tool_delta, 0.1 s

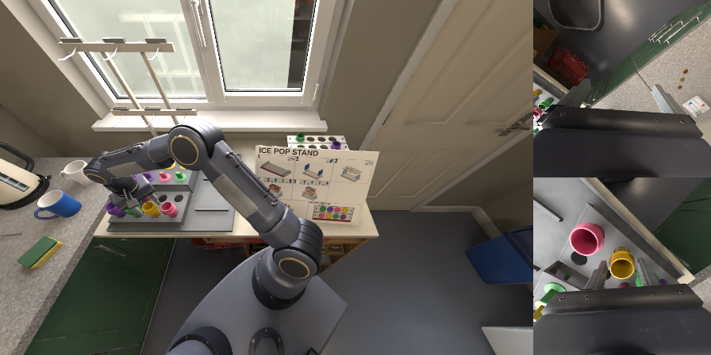R -437 592 313, 0 100 0, -71 0 -71, 52. L -589 367 -137, 0 100 0, -71 0 -70, 110. Base. Head -45 53. Camera 688, 0 79 61, 100 0 0

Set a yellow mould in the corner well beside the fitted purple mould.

R500501500500500500460 L500500500500500500500 E501500
